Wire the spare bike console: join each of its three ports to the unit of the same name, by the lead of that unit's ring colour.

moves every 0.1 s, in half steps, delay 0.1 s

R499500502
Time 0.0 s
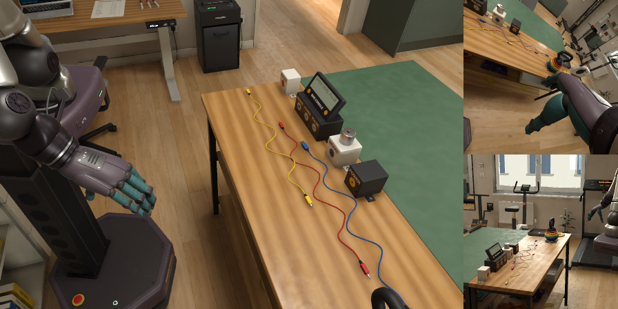C546 R448629347500600500600500493096t515488623i521606624m504606625r487607622l472604602e382521400

hold
Ri501500500r500489501l500498501
Ri502500500m501500500r500458494l502476507
Ri502500500m502500500r502437467l506446496
Rm502500500r503451448l507440468
Rl505463455
Rl501490465
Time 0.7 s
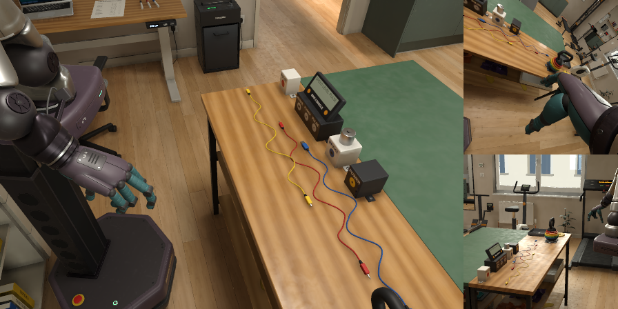C546 R448629347500600500600500493096t515488623i523605624m506606625r490540580l478541586e382521400

Rl500500486
Rr500500495l500501494
B504501504
B514503515
B529506531
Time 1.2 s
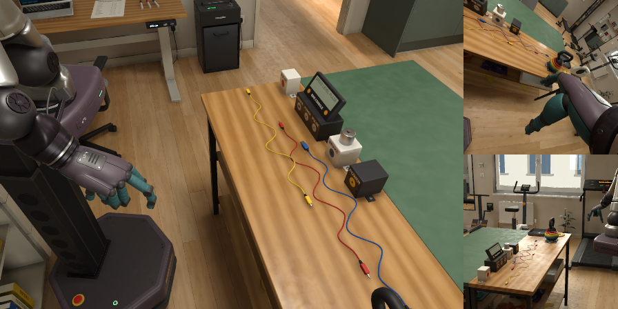C546 R451629348500600500600500494096t515488623i523606624m506606625r490540566l479539560e385521401

R508500503 B543509545
B553511555
B558513561
B560514564
B558514563
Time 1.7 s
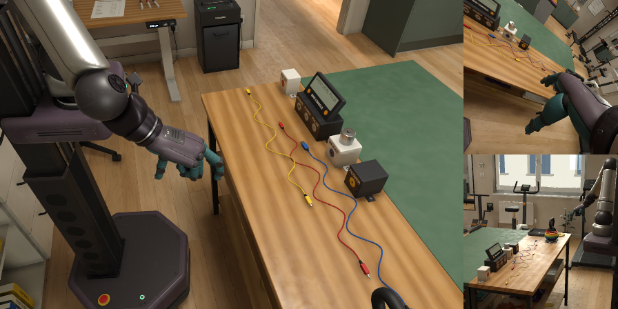C546 R493629372500600500599500514096t515488623i523606624m506606625r490540566l479539560e417521410

B552512557
B542510546
B531507533
B517504519
hold
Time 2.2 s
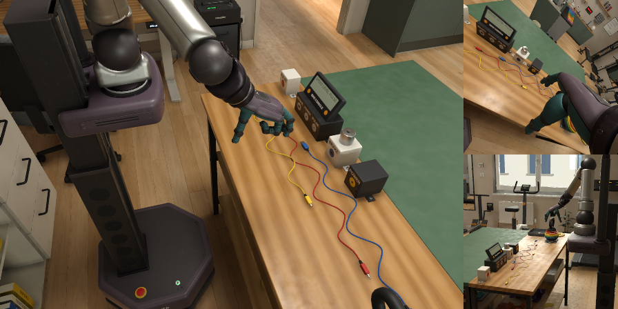C546 R521629395500600500596500529096t515488623i523606624m506606625r490540566l479539560e439521422

hold
hold
hold
hold
hold
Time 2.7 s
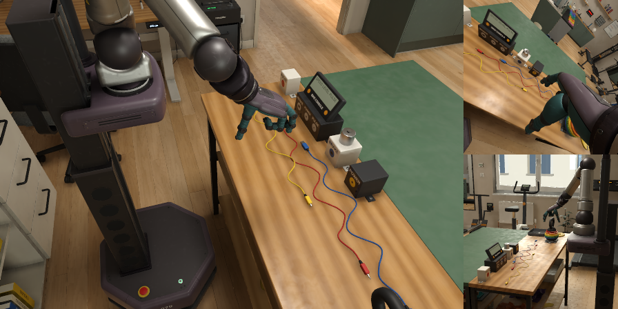C546 R520629395500600500596500529096t515488623i523606624m506606625r490540566l479539560e439521421

hold
hold
R515520521t500505501i500493501m500494500
R535542546502502501500t500512501i500485501m500488500
R557570574t500513501i501486501m500488500
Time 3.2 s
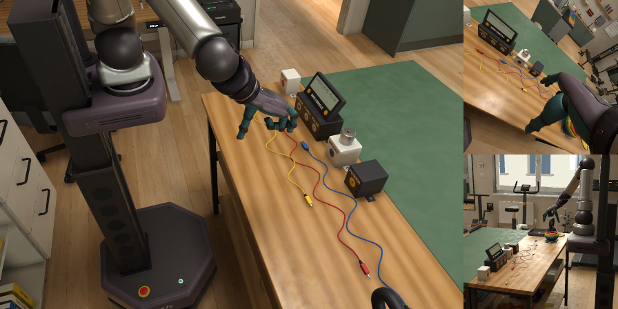C546 R523632398500600500596500529090t515494624i523597626m506600625r490540566l479539560e441522420

R570586591503504499500t500513500i501489500m500488500
R578596601503504499500t500512500i500489500m500488500
R582600606503504499500t500513500i500489500m500488500
R581602608502504501500t500513500i500489500m500488500
R583602609503504499500t500511500i500488500m500488500
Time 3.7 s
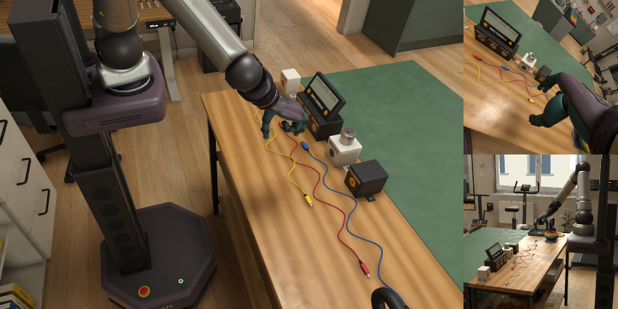C546 R537649416499600502596500527054t515512624i524580626m506582625r490540566l479539560e458531408

R581600608503506499500t500509500i500494500m500488500
R582600606t500508500i500494500m500495500
R580602605501506498500t500503500m500496500
R579604604503506499500t500499500i500498500m500499500
R572606595t501508498i499494498m500493498r500500499l500500499e610624491
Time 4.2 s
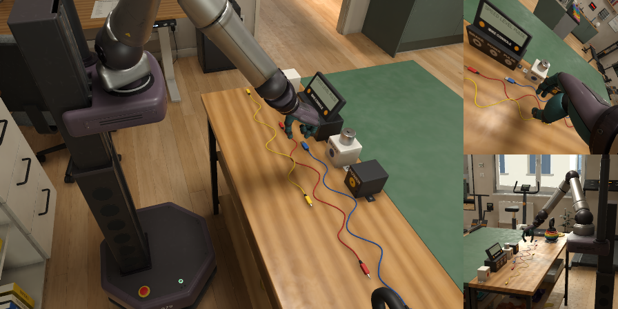C546 R553670437499600504597501524030t515524624i524569626m506570625r490540566l479539560e482551401

R564602583t500501500i500499500m500499500r500501500l501500500e595624499
R547590565501502498500t501510498i499495499m500496499r500500498l500500499
R534572547501502498500t499498501i500502501m500502501r500500501l500500501
R520544529
R509522513r500500501
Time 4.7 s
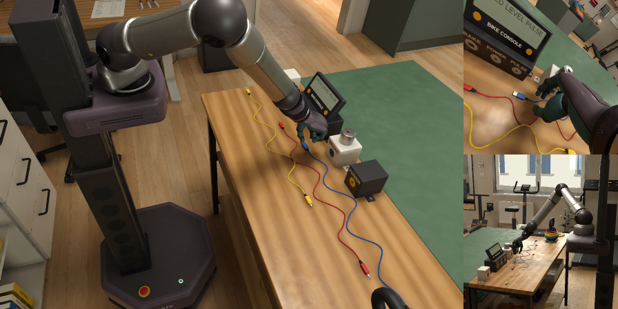C546 R565689452499600505598500522025t515527624i523567626m506567625r490540566l479539560e497571402

Rt500498500
hold
hold
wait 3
R497496501
hold
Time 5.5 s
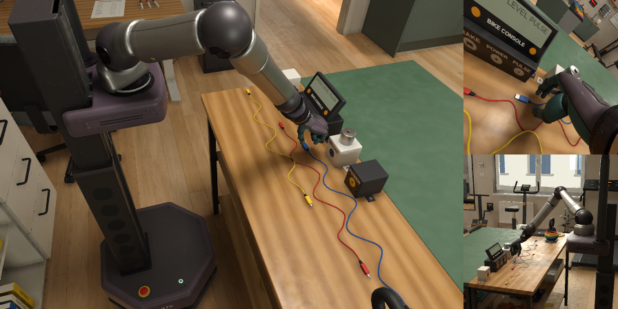C546 R565690453499600505598500521027t515525624i523568626m506568625r490540567l479539560e498572401

hold
hold
hold
R498518511500490500500
R499538521500482500500
R498554525500480500500
